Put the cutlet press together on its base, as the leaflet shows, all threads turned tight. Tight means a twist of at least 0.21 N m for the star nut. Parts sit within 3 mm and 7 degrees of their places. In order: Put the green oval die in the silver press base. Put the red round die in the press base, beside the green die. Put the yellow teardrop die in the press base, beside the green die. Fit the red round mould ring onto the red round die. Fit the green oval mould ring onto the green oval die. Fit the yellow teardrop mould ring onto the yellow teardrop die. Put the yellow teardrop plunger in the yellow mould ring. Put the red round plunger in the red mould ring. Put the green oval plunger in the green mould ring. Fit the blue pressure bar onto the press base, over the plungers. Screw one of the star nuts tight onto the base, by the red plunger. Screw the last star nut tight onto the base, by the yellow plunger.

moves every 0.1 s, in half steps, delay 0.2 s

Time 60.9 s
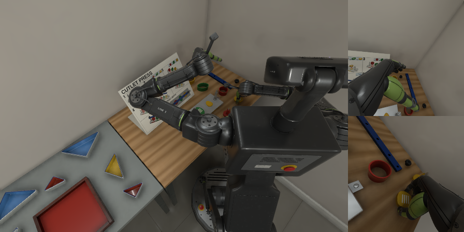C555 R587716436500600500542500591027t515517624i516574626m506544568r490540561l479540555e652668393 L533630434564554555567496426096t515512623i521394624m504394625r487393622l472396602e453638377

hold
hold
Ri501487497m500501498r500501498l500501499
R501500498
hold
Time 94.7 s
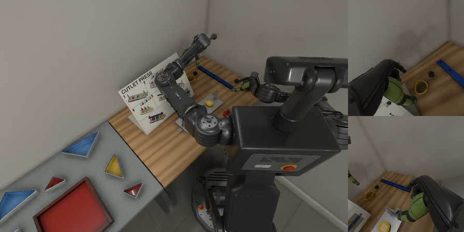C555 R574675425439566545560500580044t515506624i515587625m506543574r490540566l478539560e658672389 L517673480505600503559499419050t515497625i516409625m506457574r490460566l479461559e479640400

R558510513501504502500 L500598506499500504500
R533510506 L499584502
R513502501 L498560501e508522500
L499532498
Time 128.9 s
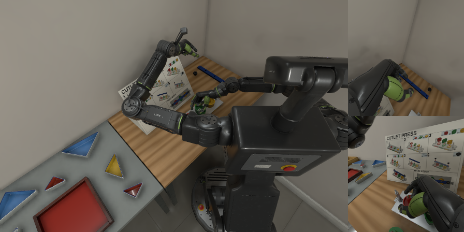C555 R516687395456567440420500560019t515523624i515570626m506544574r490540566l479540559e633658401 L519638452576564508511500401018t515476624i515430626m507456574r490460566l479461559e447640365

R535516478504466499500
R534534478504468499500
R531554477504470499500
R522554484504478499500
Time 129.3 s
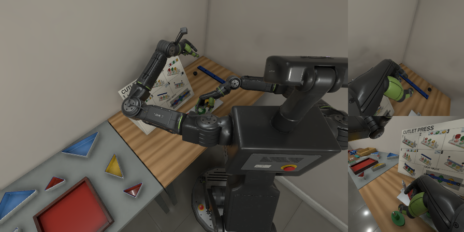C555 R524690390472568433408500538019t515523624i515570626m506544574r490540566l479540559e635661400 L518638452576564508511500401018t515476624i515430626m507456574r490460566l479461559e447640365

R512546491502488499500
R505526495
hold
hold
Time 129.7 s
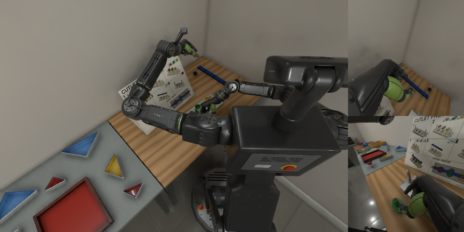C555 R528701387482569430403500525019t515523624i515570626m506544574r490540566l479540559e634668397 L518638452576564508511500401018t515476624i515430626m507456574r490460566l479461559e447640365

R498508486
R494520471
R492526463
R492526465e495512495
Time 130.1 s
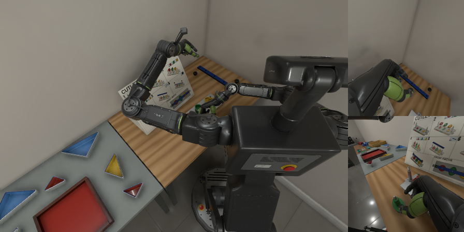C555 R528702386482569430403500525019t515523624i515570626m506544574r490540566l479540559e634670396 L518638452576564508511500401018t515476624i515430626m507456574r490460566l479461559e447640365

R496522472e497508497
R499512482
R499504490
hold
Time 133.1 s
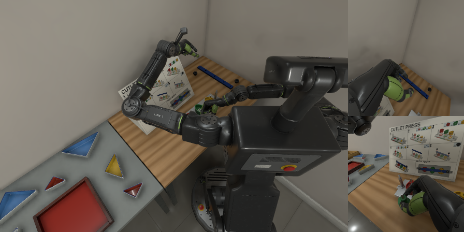C555 R526695386456570443421500561005t515531624i516559625m507544564r490541557l479541552e644662398 L519638452576564508511500401018t515476624i515430626m507456574r490460566l479461559e447640365

R504492524500538500500
R504492522502536501500e489534484
R502490522501536502500e486530487
R502492522500538500500e480532487
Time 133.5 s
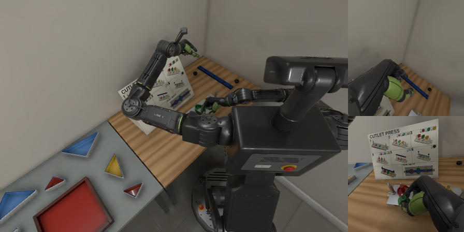C555 R526693392442570458442501581006t515531624i516559625m507545563r490542556l478542551e645670394 L518638452576564508511500401018t515476624i515430626m507456574r490460566l479461559e447640365

R502494522500538500500e474530486
R501496520500538500500e470528488
R501498520500538500500e466526489
R501498520500536500500e462522490
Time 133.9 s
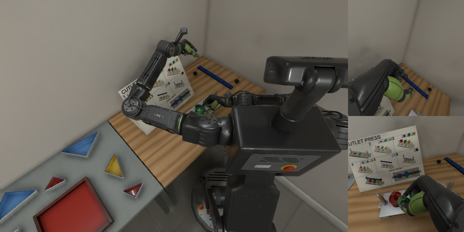C555 R526691399431570479470500596006t515531624i516559625m507545563r490542556l478542551e641677391 L518638452576564508511500401018t515476624i515430626m507456574r490460566l479461559e447640365

R502498522500536500500e460518490
R502500522500538500500e458518491
R499502521500538500500e454516490
R499504521500538500500e453506496
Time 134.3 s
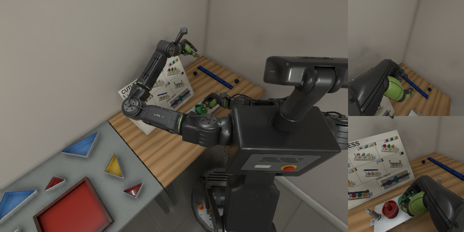C555 R526691405428570498498501600006t515531624i516559625m507545563r490542556l478542551e634682389 L518638452576564508511500401018t515476624i515430626m507456574r490460566l479461559e447640365

R499504521500536500500e459486509
R500506516500528500500e468480513
R501508510500518500500e477486508
R503504503502510499500e488494503
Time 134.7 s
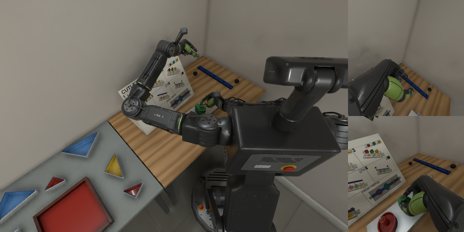C555 R526692411431570519526501596006t515531624i516559625m507545563r490542556l478542551e624683388 L518638452576564508511500401018t515476624i515430626m507456574r490460566l479461559e447640365

R502500499
hold
hold
hold
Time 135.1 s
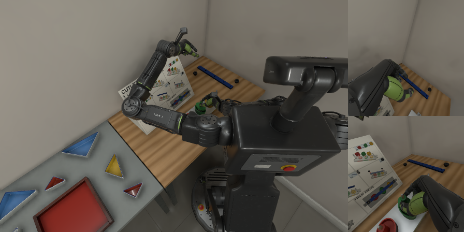C555 R526693413433569526535500594006t515531624i516559625m507545563r490542556l478542551e622681389 L519638452576564508511500401018t515476624i515430626m507456574r490460566l479461559e447640365

R501502498500502500500
R499506498
R499508498
R501508498
R504508499
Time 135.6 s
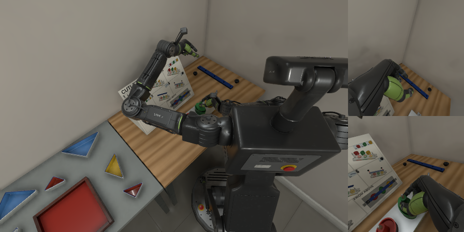C555 R525695413433570526536500593006t515531624i516559625m507545563r490542556l478542551e621682389 L518638452576564508511500401018t515476624i515430626m507456574r490460566l479461559e447640365

R504508499
R501510498
R501510498
R501508498
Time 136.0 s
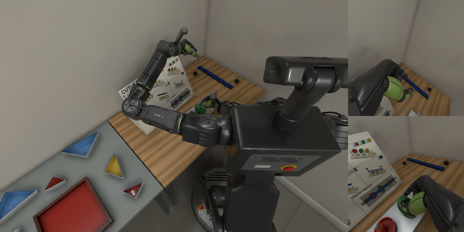C555 R525697413433570526536500593006t515531624i516559625m507545563r490542556l478542551e622683388 L518638452576564508511500401018t515476624i515430626m507456574r490460566l479461559e447640365

R501508498
R501508498
R503510497
R503510497e501498502
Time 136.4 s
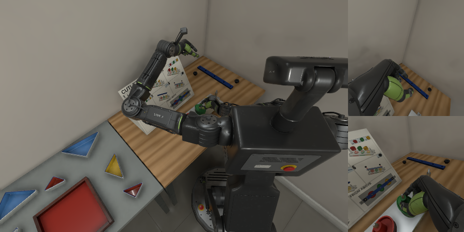C555 R525700413433570526536500593006t515531624i516559625m507545563r490542556l478542551e622684387 L518638452576564508511500401018t515476624i515430626m507456574r490460566l479461559e447640365

R501508498
R502506499
hold
hold
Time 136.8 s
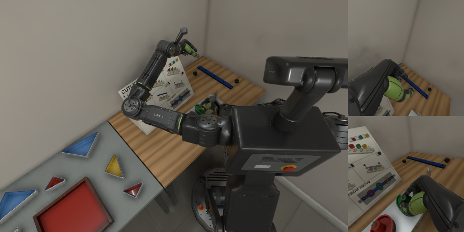C555 R525702413433569526536500593006t515531624i516558625m507545563r490542556l478542551e623684387 L519638452576564508511500401018t515476624i515430626m507456574r490460566l479461559e447640365

hold
R501498498500500500500
hold
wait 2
R501498498
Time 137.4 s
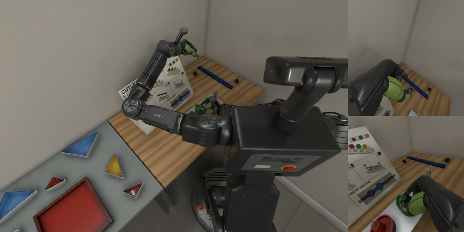C555 R525702413433569526536500593006t515531624i516558625m507545563r490542556l478542551e623684387 L518638452576564508511500401018t515476624i515430626m507456574r490460566l479461559e447640365

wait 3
Rt501511497i502490497
R502500499t500504499i500497499
R502504499t500499500i500501500
R502504499500502500500t500497500i499503500
Rt500495500i500505500
R501498498500500500500t500492500i500510500m500498503r500500503l501498503
Rt500495500i500508500m500499503r500499504l500499503
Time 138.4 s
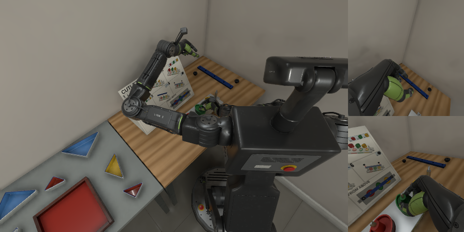C555 R525702413433569526536500593008t516530624i516560625m507545563r490542556l478542551e623684387 L518638452576564508511500401018t515476624i515430626m507456574r490460566l479461559e447640365

Rt500499500m500499508r500498507l501498505
Rr500500504l500499503
Rm499500506r500500504
R501492498r500500502l500500502
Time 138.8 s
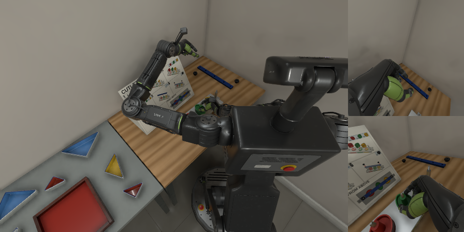C555 R525702413433569526536500593018t515523624i515569625m507544567r490541560l478540554e623684387 L518638452576564508511500401018t515476624i515430626m507456574r490460566l479461559e447640365

R501472498m500500502r500500502
R504450499m500500502r500500502
R516430504500502500500l501500502e496458530
R529418509501506502500r500499501e506430546
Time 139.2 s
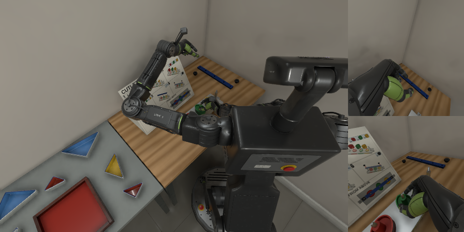C555 R525701413433569526536500593017t516524624i515570625m506544572r490541564l478540557e622684387 L518638452576564508511500401018t515476624i515430626m507456574r490460566l479461559e447640365

R546424516501510502500r500499501e521438540
R562434522501512502500e533462522
R574450528501514504500e546482510
R579460532503516503500e555488506
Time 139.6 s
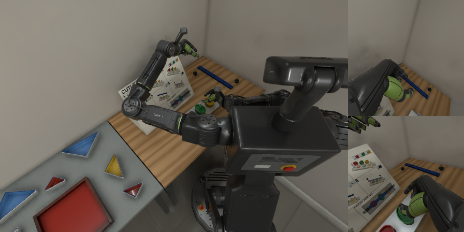C555 R531684415433569529540500591017t516525624i515570625m506543574r490540566l479540559e624673395 L518638452576564508511500401018t515476624i515430626m507456574r490460566l479461559e447640365

R584474535503518503500e560494500
R584484535503518503500e565496495
R586494535503518503500e567500488
R582500534501516504500e566506482
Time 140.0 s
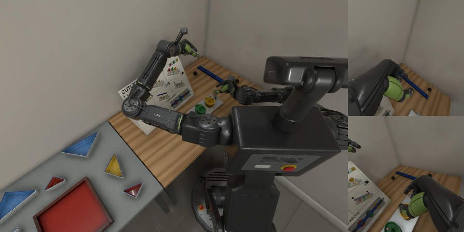C555 R548676423436567538551500586017t516525624i515570625m506543574r490540566l479540559e636670396 L519638452576564508511500401018t515476624i515430626m507456574r490460566l479461559e447640365

R565508526501514504500e552506484
R544512515502510501500
R521506507
hold
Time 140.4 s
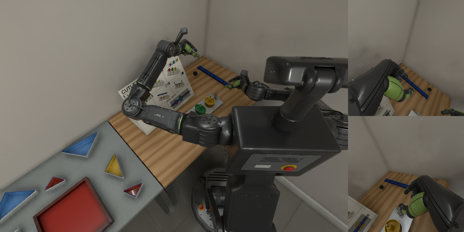C555 R565676430439565546561501579017t516525624i515570625m506543574r490540566l479540559e650670393 L519638452576564508511500401018t515476624i515430626m507456574r490460566l479461559e447640365

hold
R501500498
hold
B499500504
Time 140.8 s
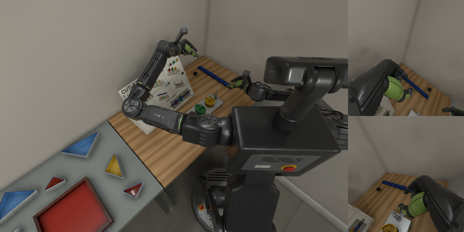C555 R567677432440564548562500578017t516525624i515570625m506543574r490540566l479540559e652671392 L518638452576564508511500401018t515476624i515430626m507456574r490460566l479461559e447640365

B499501511
B498502520
B496502527
B495502535
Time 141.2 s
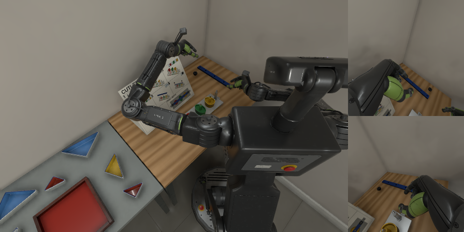C555 R566677431439564547561500579017t516525624i515570625m506543574r490540566l479540559e651671393 L517638451576564509512500401018t515476624i515430626m507456574r490460566l479461559e446640363

B494503542
B493503549
B492504554
B492504560
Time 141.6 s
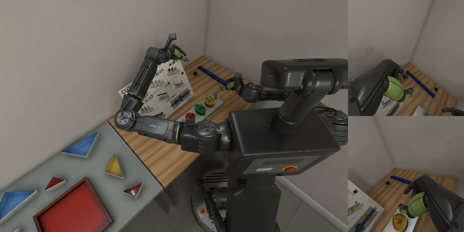C555 R553677428435564541553500585017t516525624i515570625m506543574r490540566l479540559e642671398 L502638443575564517522500402018t515476624i515430626m507456574r490460566l479461559e441640348

B491504566
B490504571
B490505574
B490505577
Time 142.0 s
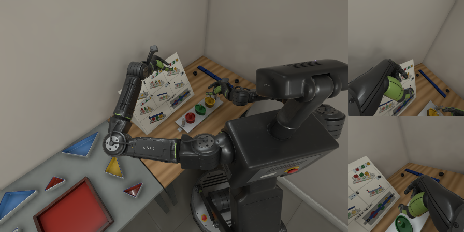C555 R532677419429564528537500593017t516525624i515570625m506543574r490540566l479540559e625671406 L479638425570564530539500408018t515476624i515430626m507456574r490460566l479461559e436640320

B489505579
B488505582
B488506583
B489506582
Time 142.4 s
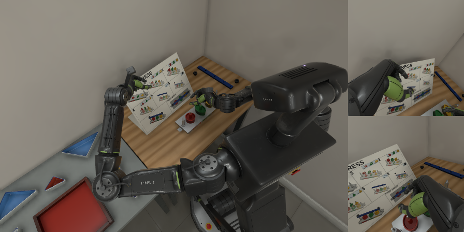C555 R507677402424564511514500599017t516525624i515570625m506543574r490540566l479540559e601671411 L454638395561564546560500420018t515476624i515430626m507456574r490460566l479461559e437640283

B489505581
B489505580
B489505578
B489505575
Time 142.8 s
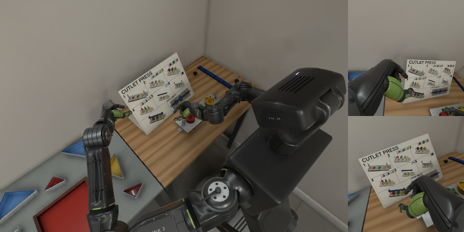C555 R486677378424564491489500599017t516525624i515570625m506543574r490540566l479540559e574671410 L436638358548564560578500437018t515476624i515430626m507456574r490460566l479461559e448640245

B490504572
B491504566
B492504562
B492504557
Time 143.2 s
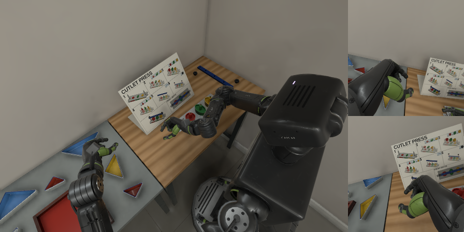C555 R472677352428564474466500594017t516525624i515570625m506543574r490540566l479540559e551671403 L429638321533564569590500457018t515476624i515430626m507456574r490460566l479461559e466640214

B493504550
B494503543
B495502536
B496502529
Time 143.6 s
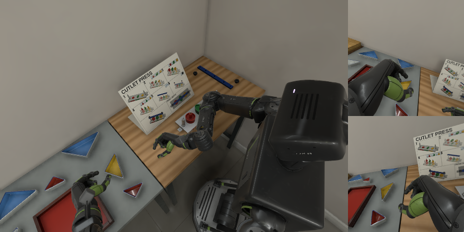C555 R466677330433564462450500587017t516525624i515570625m506543574r490540566l479540559e535671395 L429638292520564574596500473018t515476624i515430626m507456574r490460566l479461559e484640194

B497502522
B498501514
hold
hold
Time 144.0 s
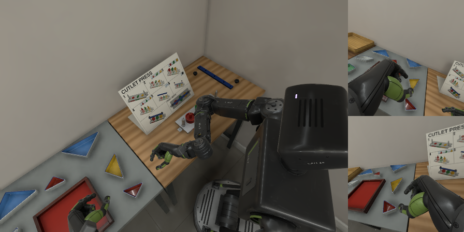C555 R465677319437564456442500582017t516525624i515570625m506543574r490540566l479540559e527671389 L431638277513564575598500482018t515476624i515430626m507456574r490460566l479461559e495640184

hold
hold
hold
hold
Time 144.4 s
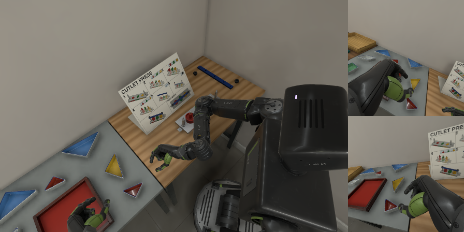C555 R465677318438564455442500581017t516525624i515570625m506543574r490540566l479540559e526671388 L431638276513564575599500483018t515476624i515430626m507456574r490460566l479461559e496640183

R504494528500504500500t499494500i499505500
R503490557501510498500
R504490584501516498500e529486546
R506492600503518497500i500502500e540484555
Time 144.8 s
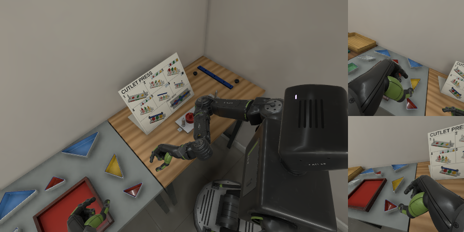C555 R465677318438564456442500581017t516524624i515570625m506543574r490540566l479540559e527671390 L431638276513564576599500483018t515476624i515430626m507456574r490460566l479461559e496640183

R512492606503520495500t500499500e546484556
R516494603503522495500e547484551
R518496603503522495500e554486552
R520496604503522495500e557484549
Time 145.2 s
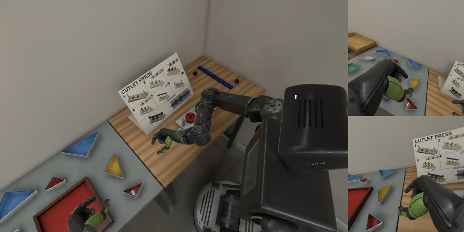C555 R466675340434567466454500589026t515519624i515575625m506544574r490540566l479540559e536668401 L431638276513564575599500483018t515476624i515430626m507456574r490460566l479461559e496640183

R524496603501522496500e560482546
R526498603501522496500e561478541
R530500602502522493500
R532500601502522493500
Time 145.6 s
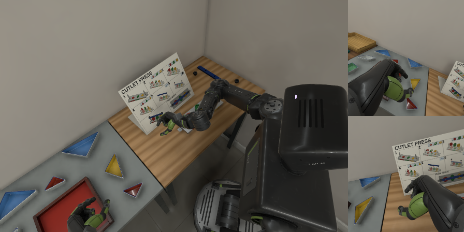C555 R470675363432570478469500595026t515519624i515576625m506544574r490540566l479540559e548664412 L431638276513564576599500483018t515476624i515430626m507456574r490460566l479461559e496640183

R533500599501522496500
R537500598501524496500
R541502599500524494500e564470522
R541502597500524494500e564464522
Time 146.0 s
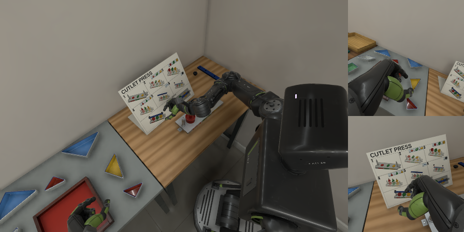C555 R477675386432573490485500599026t515519624i515576625m506544574r490540566l479540559e563660420 L431638276513564575599500483018t515476624i515430626m507456574r490460566l479461559e496640183

R543502596500524494500
R547504595500524494500
R550506592500524494500
R553508589498524494500
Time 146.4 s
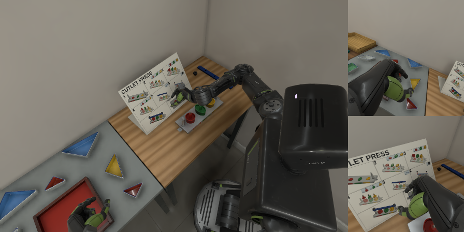C555 R486676408435576502503500600026t515519624i515576625m506544574r490540566l479540559e578653424 L431638276513564575599500483018t515476624i515430626m507456574r490460566l479461559e496640183

R555506589498524494500
R557508586498524494500
R561510585498524494500
R562512585498524494500
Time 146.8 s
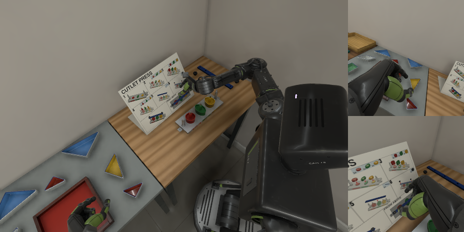C555 R496678426439579511519501598026t515519624i515576626m506544574r490540566l479540559e592646425 L431638276513564575599500483018t515476624i515430626m507456574r490460566l479461559e496640183

R564514582498524492500
R567514577498524494500
R568516575498524494500
R572518574496524495500
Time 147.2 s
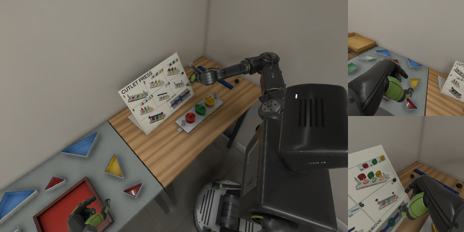C555 R511681447447582522538500592026t515519624i515576625m506544574r490540566l479540559e602639424 L431638276513564575599500483018t515476624i515430626m507456574r490460566l479461559e496640183

R574520573496524495500
R577524568496524495500
R578528564496524495500
R579530561496522495500
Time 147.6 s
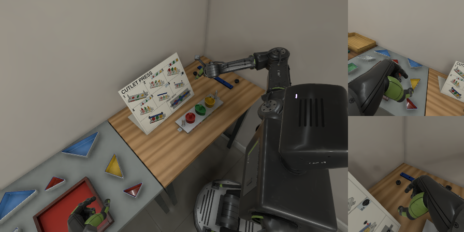C555 R525685462454584528553501585026t515519624i515576625m506544574r490540566l479540559e610632422 L431638276513564575599500483018t515476624i515430626m507456574r490460566l479461559e496640183

R578536558496522495500
R581544553496522495500
R577554545497518497500
R568560535498516499500
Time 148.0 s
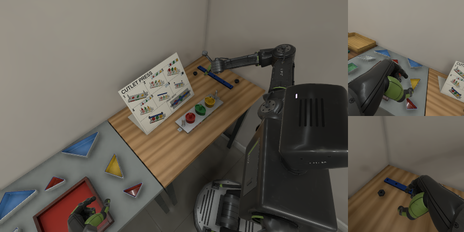C555 R545693478463587533568501573026t515519624i515576625m506544574r490540566l479540559e614627420 L431638276513564575599500483018t515476624i515430626m507456574r490460566l479461559e496640183

R545556521498512499500
R523546508499506498500
R507524502
R501506498
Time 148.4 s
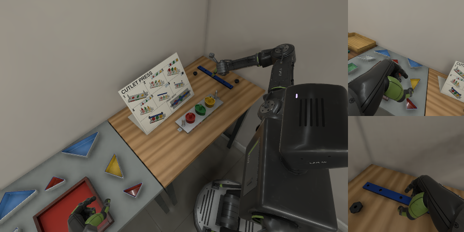C555 R558704486469588535576501565026t515519624i515576625m506544574r490540566l479540559e613628420 L432638276513564575599500483018t515476624i515430626m507456574r490460566l479461559e496640183

hold
hold
hold
hold
R501496498
